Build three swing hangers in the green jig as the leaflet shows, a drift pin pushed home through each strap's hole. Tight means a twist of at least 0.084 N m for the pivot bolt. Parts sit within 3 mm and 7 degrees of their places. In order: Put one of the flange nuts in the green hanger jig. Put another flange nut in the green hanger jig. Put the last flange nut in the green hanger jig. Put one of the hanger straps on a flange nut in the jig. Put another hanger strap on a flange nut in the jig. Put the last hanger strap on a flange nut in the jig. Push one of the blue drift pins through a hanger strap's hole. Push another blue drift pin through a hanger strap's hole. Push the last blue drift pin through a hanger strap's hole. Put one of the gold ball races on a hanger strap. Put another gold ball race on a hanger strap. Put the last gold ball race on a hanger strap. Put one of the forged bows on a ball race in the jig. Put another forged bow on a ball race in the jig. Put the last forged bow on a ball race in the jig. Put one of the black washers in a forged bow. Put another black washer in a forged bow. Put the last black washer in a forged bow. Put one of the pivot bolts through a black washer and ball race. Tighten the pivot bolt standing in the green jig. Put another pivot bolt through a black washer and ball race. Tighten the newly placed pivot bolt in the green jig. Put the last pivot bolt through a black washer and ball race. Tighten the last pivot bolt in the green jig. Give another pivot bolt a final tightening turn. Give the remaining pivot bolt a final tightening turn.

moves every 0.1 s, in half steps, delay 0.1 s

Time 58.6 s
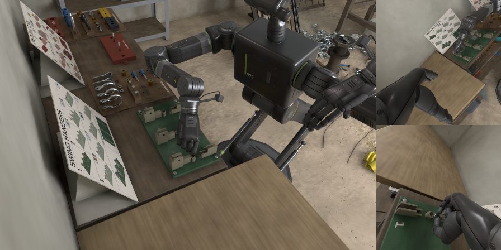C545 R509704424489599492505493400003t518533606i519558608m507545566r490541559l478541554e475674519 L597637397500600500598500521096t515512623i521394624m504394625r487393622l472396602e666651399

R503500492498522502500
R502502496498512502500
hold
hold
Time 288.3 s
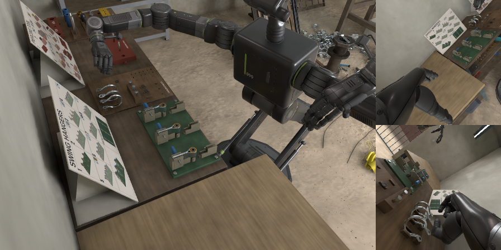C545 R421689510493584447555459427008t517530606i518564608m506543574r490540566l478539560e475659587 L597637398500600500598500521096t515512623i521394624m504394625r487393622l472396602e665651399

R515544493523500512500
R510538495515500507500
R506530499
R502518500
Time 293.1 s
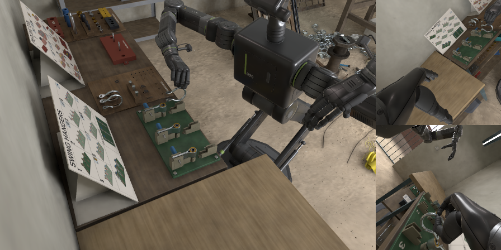C545 R499688488497583445554455429000t517537606i519553608m506545562r490543556l478542551e489662607 L597637398500600500598500521096t515512623i521394624m504394625r487393622l472396602e665651399

hold
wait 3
R498500500
R496500500
hold
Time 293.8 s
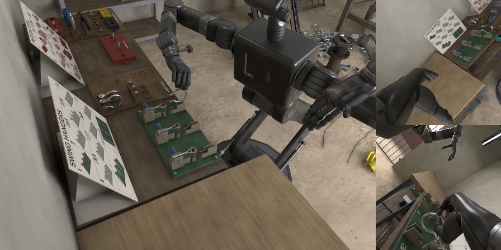C545 R500689487497583445553454429000t517537606i519553608m506545562r490543556l478542551e488662607 L597637398500600500598500521096t515512623i521394624m504394625r487393622l472396602e665651399

hold
hold
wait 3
R500506500508494499500
R500516500516488497500
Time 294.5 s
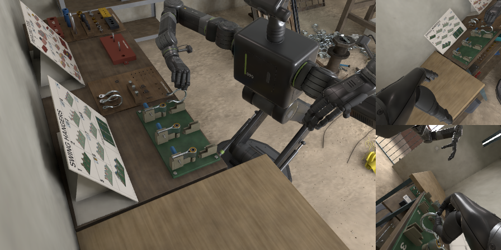C545 R500689487497583445554455429000t517537606i519553608m506545562r490543556l478542551e488662607 L597637398500600500598500521096t515512623i521394624m504394625r487393622l472396602e665652399

R500520500516488497500
R500522500e487494487
R502522500504498500500
R502522500
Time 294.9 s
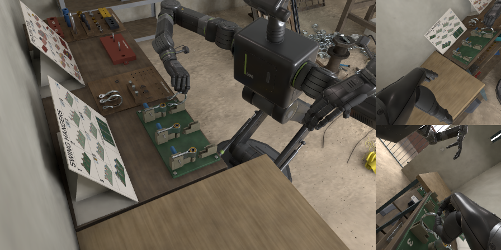C545 R500694488502588452557460429000t517537606i519553608m506545562r490543556l478542551e485661603 L597637398500600500598500521096t515512623i521394624m504394625r487393622l472396602e665652399

R502522502
R500520502
R500512502
hold
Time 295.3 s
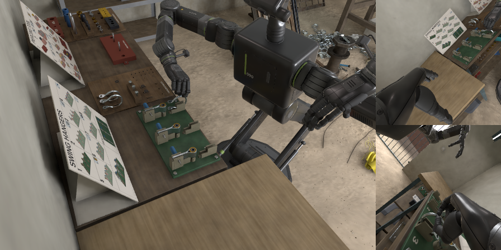C545 R500698488502588453557460428000t517537606i519553608m506545562r490543556l478542551e485661603 L597637398500600500598500521096t515512623i521394624m504394625r487393622l472396602e665652399

Rt503517490i505481485
hold
hold
Rt501509495i502490493
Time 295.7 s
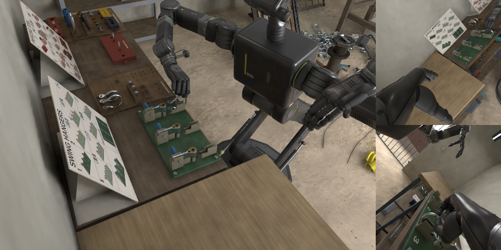C545 R500698488502588453557460428000t517537606i519553608m506545562r490543556l478542551e485661603 L597637398500600500598500521096t515512623i521394624m504394625r487393622l472396602e665652399

Rt500501500i500499500
Rt500499500i500501500
Rt500498500i500502500
R500502500t500497500i500502500
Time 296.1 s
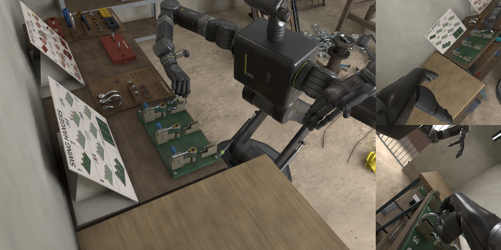C545 R500698488502588453557460428000t517536606i519555609m506545562r490543556l478542551e485661603 L598637398500600500598500521096t515512623i521394624m504394625r487393622l472396602e665652399

Rt500497501i499502500
Rt500491501i498511499m500499504r500498504l500499503
Rt500491500i498511499m500498507r500499503
Rt500495500m500499508r500498507l501498506
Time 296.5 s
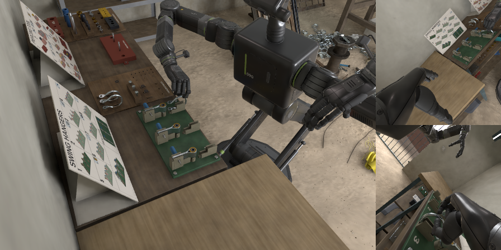C545 R500699488502588453557460428008t517530607i518561608m506544564r490542558l478541552e485661603 L597637398500600500598500521096t515512623i521394624m504394625r487393622l472396602e665652399

Ri500503500m500499507l500499504
Rm500500505r500500504l500500503
Rr500500502l500500502
Rr500500502
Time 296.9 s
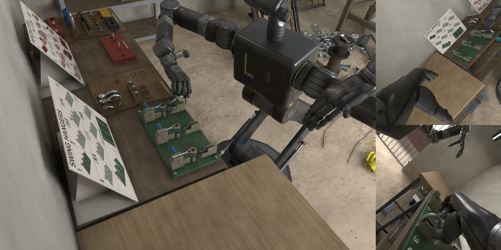C545 R500699488502588453557460428013t517527607i518567608m506543573r490541563l478540557e485661603 L597637398500600500598500521096t515512623i521394624m504394625r487393622l472396602e665652399

Rm500500501
Rr500500502l501500501
R500496502t500503500i500497500l501499502
R500480502498500500500t500503499i500498499l501499501
R498462500496502502500t501508497i501493497m500500498r500500498l500500499
R496446498492506505500t500500499i500499500m500501500r500499500l500501500
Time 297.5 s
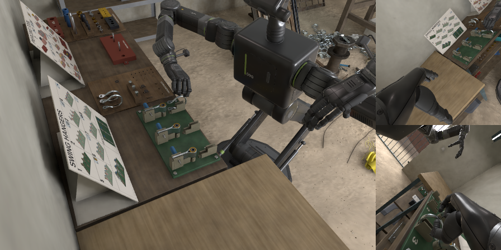C545 R500696488502588452557460429010t517529606i518565607m506543574r490541566l479539559e485661603 L597637398500600500598500521096t515512623i521394624m504394625r487393622l472396602e665652399

R492442499488510505500t501504499i501495499m500500499r500500498l500500499
R492452499486510505500t500497502i500502502m500500501r500500501l500500501
R492470499490510505500t500501500i500498500
R496486498t499498501i499502501
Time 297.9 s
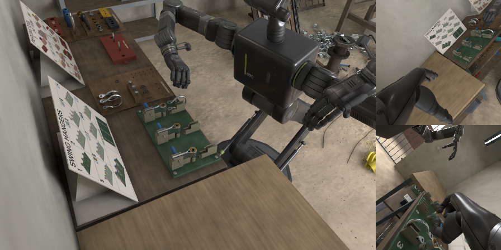C545 R498686487496584446555457428006t518532606i518562607m506543573r490540565l478539559e487661606 L597637398500600500598500521096t515512623i521394624m504394625r487393622l472396602e665652399

R498494500498502502500
hold
hold
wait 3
R504522504498500498500
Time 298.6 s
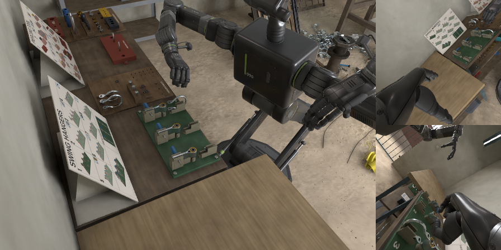C545 R498685487493583445554456428008t517531606i518563607m506543574r490540566l478539559e488661606 L597637398500600500598500521096t515512623i521394624m504394625r487393622l472396602e665652399

R506544505496500496500
R509554507494500497500
R506546505
R504538504
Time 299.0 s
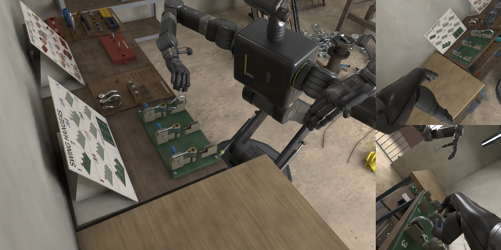C545 R499692488495582443553454429008t517531606i518563607m506543574r490540566l478539559e489662608 L597637398500600500598500521096t515512623i521394624m504394625r487393622l472396602e665652399

R502528502
R500516500
hold
hold
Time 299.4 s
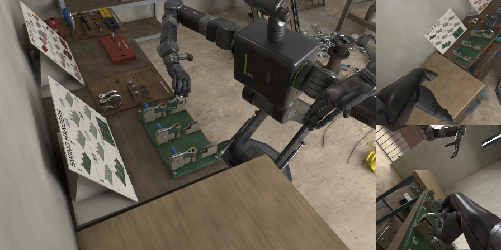C545 R500698488495581442553453429008t517531606i518563607m506543574r490540566l478539559e490663608 L597637398500600500598500521096t515512623i521394624m504394625r487393622l472396602e665652399

hold
Rt500505500i500495500
hold
hold
Ri500495500
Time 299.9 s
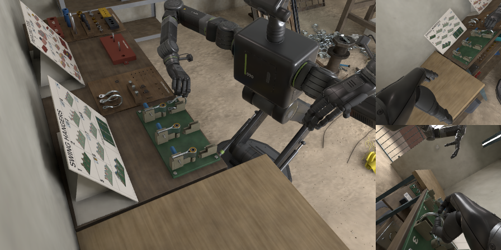C545 R499698488495581442553453429002t517535606i518559608m506543574r490540566l478539559e490663608 L597637398500600500598500521096t515512623i521394624m504394625r487393622l472396602e665652399

Rt500501500i500495500
Rt500501500
Ri500499500
Rt501505496i501494496m500500499r500500499l501500499
Rt502512492i503487491m500500497r500500497l501500497
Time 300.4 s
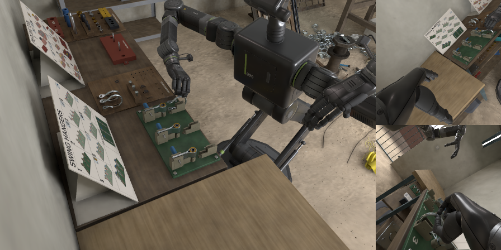C545 R500698488495581442553453429000t517536607i519556608m506543574r490540566l478539559e490663608 L597637398500600500598500521096t515512623i521394624m504394625r487393622l472396602e665652399

Rt503517488i504483487
Rt502516490i504484488m500500497r500500497
Rt502517490i504483488m500500497r500500497l500500498
Rm500500497l501500498
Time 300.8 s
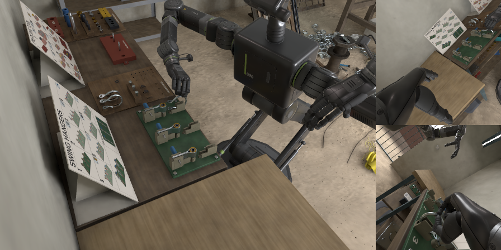C545 R499698488495581442553453429000t518538604i519554607m507543571r490540563l479539557e490663608 L597637398500600500598500521096t515512623i521394624m504394625r487393622l472396602e665652399

Rm500500497r500500497l501501498
Rm500500497r500500497l500501498
hold
R498498498502498498500m500500497r500501497l500500498
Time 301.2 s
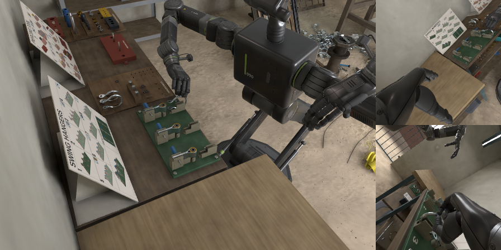C545 R500698488495581442553453429000t518538605i519554607m507543567r490540560l479540554e490663608 L597637398500600500598500521096t515512623i521394624m504394625r487393622l472396602e665652399

R496496496506498497500
R492496495m500501498l500501498
R492498495
R492498497m500501499r499501499
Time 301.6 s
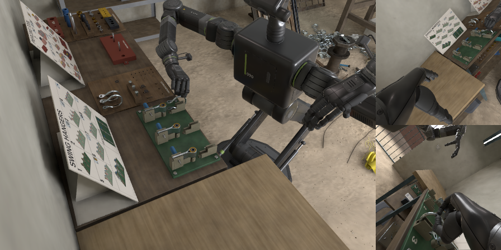C545 R499698487496583444553454429000t518538605i519554607m507544564r490541557l479541552e488663607 L597637398500600500598500521096t515512623i521394624m504394625r487393622l472396602e665652399

R494496499
R492496497
R492498497
R494498497
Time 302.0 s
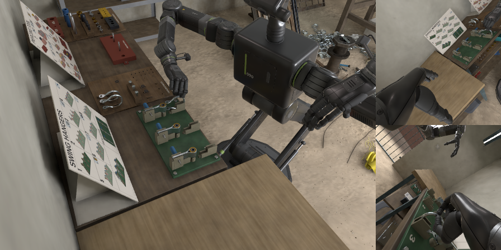C545 R497698486496583444553454429000t518538605i519554607m507545563r490542556l478541551e488662606 L597637398500600500598500521096t515512623i521394624m504394625r487393622l472396602e665652399

hold
hold
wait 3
R502498502
hold
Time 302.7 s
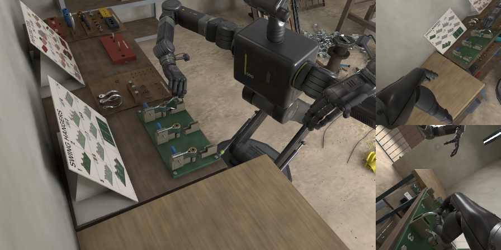C545 R496698486496583444553454429000t518538605i519554607m507545563r490542556l478541551e487662605 L597637398500600500598500521096t515512623i521394624m504394625r487393622l472396602e665652399

hold
hold
R494500499
R486500495
R485502493
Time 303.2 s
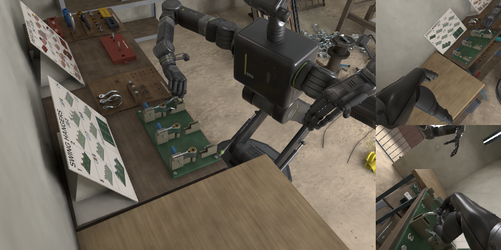C545 R496698486496583444553454429000t518538605i519554607m507545563r490542556l478541551e487662605 L597637398500600500598500521096t515512623i521394624m504394625r487393622l472396602e665652399

R488502495
hold
R498498500t502516491i504482487r500501499
hold
